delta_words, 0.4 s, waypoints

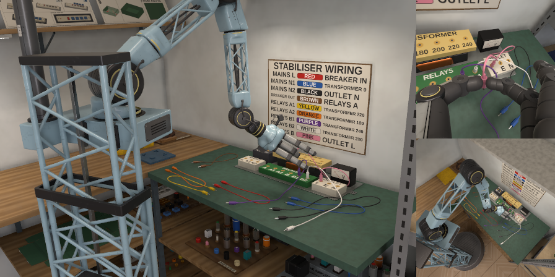R 320 521 1438, 77 63 11, 27 -18 -95, 3, tips 0 -17 159, 30 94 177, 0 10 160, -30 95 177. Camera 1505, -1 29 96, 100 5 0

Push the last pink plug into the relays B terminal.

R left 6 down 31 away 71 tipaway 13 cw 13 tipright 17 close 3t500517489i500500500m500475483r500501499
